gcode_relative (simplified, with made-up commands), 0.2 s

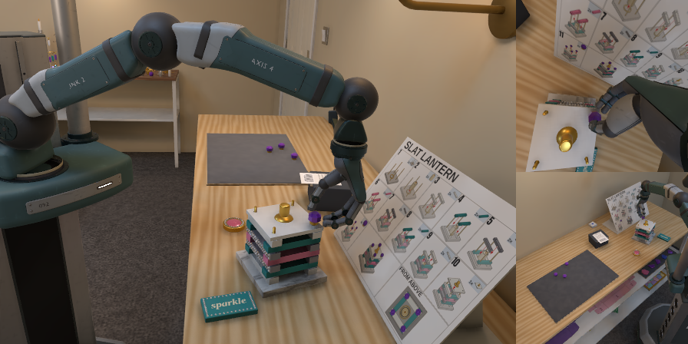R 577 324 161, -52 -30 -80, 69 40 -60, 26, tips 15 27 124, 21 67 125, 4 67 126. Base. Camera 918 -321 545, -57 72 -39, 77 63 5

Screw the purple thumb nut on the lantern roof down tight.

G91 G1 X0.0 Y0.0 Z0.0 A0.0 B0.0 C0.0 S21.7
M100 (thumb) 0.3 3.1 -0.1
M100 (index) 0.0 -2.9 0.0
M100 (middle) 0.0 -3.3 -0.6
